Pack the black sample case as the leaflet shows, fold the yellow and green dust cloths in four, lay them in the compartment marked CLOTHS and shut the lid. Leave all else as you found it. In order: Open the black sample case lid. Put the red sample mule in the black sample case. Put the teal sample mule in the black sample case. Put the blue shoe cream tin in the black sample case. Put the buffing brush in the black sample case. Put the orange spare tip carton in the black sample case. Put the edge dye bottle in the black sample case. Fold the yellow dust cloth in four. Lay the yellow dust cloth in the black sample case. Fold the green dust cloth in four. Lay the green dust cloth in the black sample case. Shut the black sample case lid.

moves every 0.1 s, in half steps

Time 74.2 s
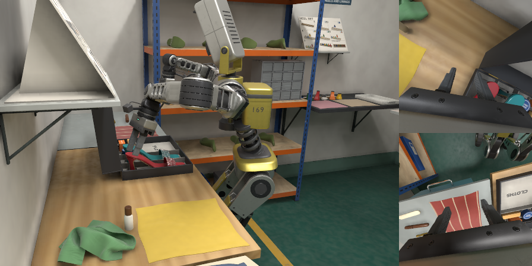C518 R458590665491599496530499405070e516555711 L444601511466591478446500584044e502541460

L516510392
L516510392
L516512392
L516512392497500501500
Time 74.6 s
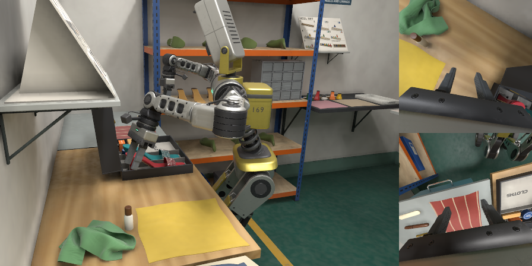C518 R458590665491600496530499405070e516555711 L448604485465591478445499584044e524557452

L516510392
L515510393
L515512393
L515512393
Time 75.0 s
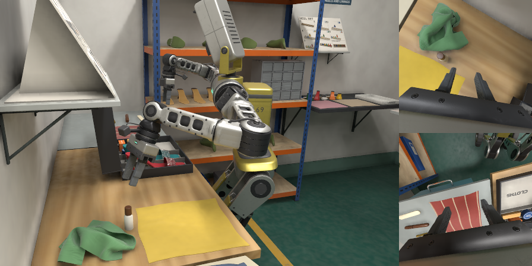C518 R458590665491600496530499405070e516555711 L451606462465591477445500584044e539567453

L515510405499500502500e533530510
L512508424
L507504451
L503500479
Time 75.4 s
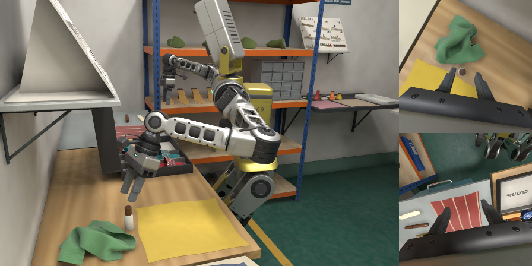C518 R458590665491600496530499405070e516556711 L454608445464591477445499584044e544571455

hold
hold
hold
hold
L501526498498500499495
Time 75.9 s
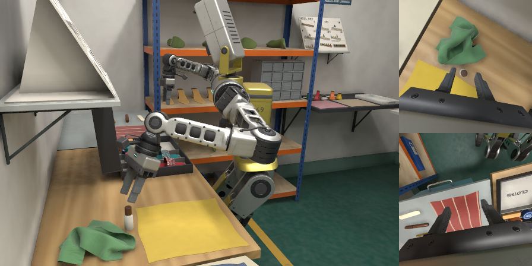C518 R458590665491600496530499405070e516556711 L454608445464590477445500584044e544571455

L500548496
L499550497500500500495
L500536500e503506502
L502518501
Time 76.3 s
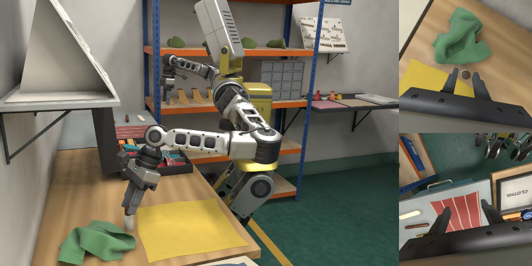C518 R458590665491600496530499405070e516556711 L454618444465591476445500584034e545572455

hold
L500500500
L500500500500500500495
hold
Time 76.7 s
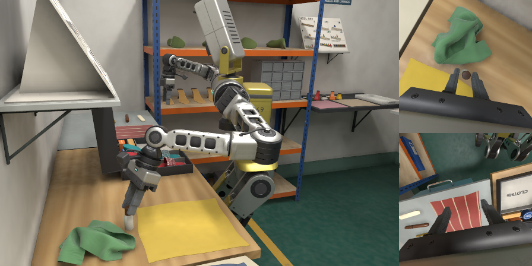C518 R458590665491600497530499405070e516556711 L454618444464590476445500584029e546572455

L500500500500500500495
hold
L500500500500500500495
hold
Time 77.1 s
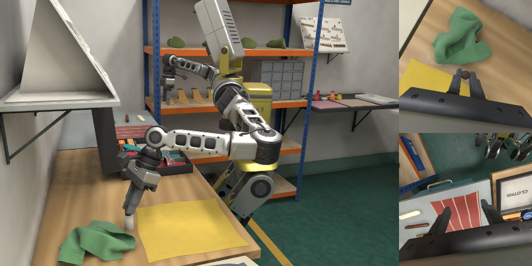C518 R458590665491600497530499405070e516556711 L454618444464590476445500584019e546572455

L500500500500500500495
hold
L500500500500500500495
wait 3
L499470506
